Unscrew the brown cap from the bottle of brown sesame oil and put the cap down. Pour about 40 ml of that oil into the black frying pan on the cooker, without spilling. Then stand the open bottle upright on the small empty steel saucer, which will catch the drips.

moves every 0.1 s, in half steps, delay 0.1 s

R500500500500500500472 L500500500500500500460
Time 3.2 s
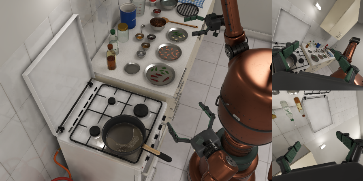C550 R578780603402507480519490402138e611699590 L551745427458507591584466542138e643800365

R504496500501502497500 L501500502498500501460
R511488502502504495500 L499500503498500501460
R521474505506508487500 L500502506495500504500
R531458507509514479500 L500504506493502505500
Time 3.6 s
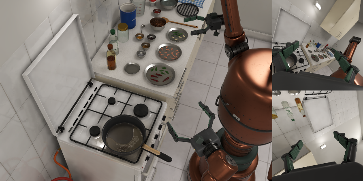C550 R579779603402509482518490402119e611698588 L550746427458508590584467542137e643800365

R533444507515524471500 L500508511492502507460
R528432506521534466500e443508273 L498508511490502508460
R514428503525542465500e442538242 L497512514488502509460
R501428504529546465500e426580246 L496512517485502510460
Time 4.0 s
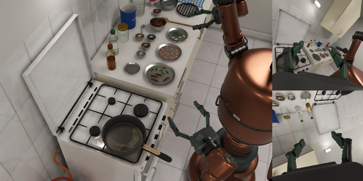C550 R584769605404528498501498400110e604697561 L550747429459510590586473543106e642799365

R484434504531548469500e396628274 L497512520483504513460
R470442505532550473500e377672314 L497512525483504513464
R453450505533550479500 L495514526483504513500
R443456507535550485500 L494514524483504513500
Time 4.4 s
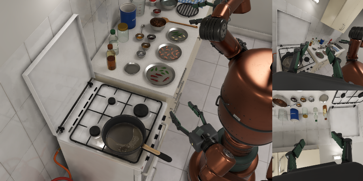C550 R582758606415543532474519405110e588715520 L550749432459516590589483543069e640798366

R434464506537548490500 L498512522483504513500
R428470508538548494500 L498510522483504513500
R421482513540546499500 L497512525483504513500
R418490516543542505500 L497514525483504511500
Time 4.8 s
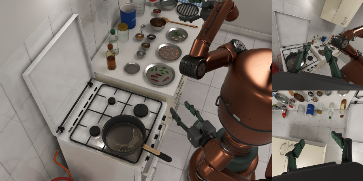C550 R570752606433537564450541424110e570756501 L549751436460522589591494542056e638796367

R417502519547536510500 L496514523483504511500
R421510522550530513500 L498512522483504513500
R426522524551524515500 L498510522483506513500
R431530526553520516500 L498512522483506513500
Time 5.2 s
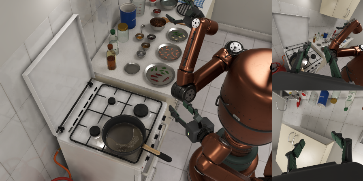C550 R556752609448513584433555450110e564802501 L548754440460528587592505540056e636795368

R437538526555514515500 L498512522483506513500
R446546527559508514500 L499512524483506513500
R452552527560502511500 L499512524483506511500
R456558525560500507500 L499512524483506511500
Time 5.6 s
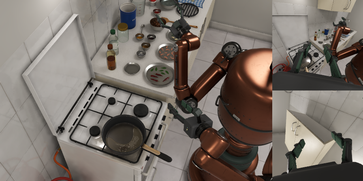C550 R544759613455480587425561475110e575844514 L547756444461534586592516535056e634793369

R460562524560498500500 L496512523483506511500
R462564519561496496500 L498512522483508513500
R467564515561494492500 L498512522483508513500
R468564510559492486500e642584647 L498514522483508513500
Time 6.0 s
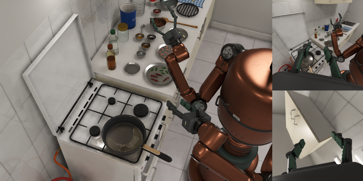C550 R537769617455450574424565498110e599873534 L547758448462540583592526529056e632791370

R466564507557492482500e645566682 L498512522483508511500
R464564505558492478500e649540721 L496512523483508511500
R463566504558494473500e650508740 L496512523485508510500
R463566499559494471500e644472741 L496514523485508510500
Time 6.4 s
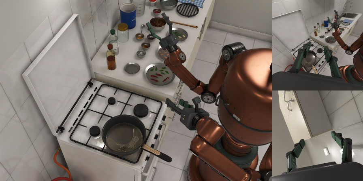C550 R531781618446433552431570518110e623886563 L546761452463546581591534522056e630789372

R464566495560494466500e628444723 L497512520485508510500
R463564493561494464500e608424698 L499512520485510510500
R460564492560496460500 L497512520483510511500
R458564490559496458500 L498514522483510511500
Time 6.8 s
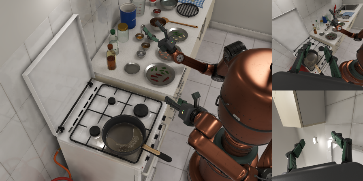C550 R525792617432431525444571543110e645879602 L545763455465551578590542513056e627787374

R457562489559496458500 L496512523485510510500
R457562489558498456500 L497514520485510510500
R458560486556498455500 L497512520485510510500
R456560485553500454500 L497512520485510510500
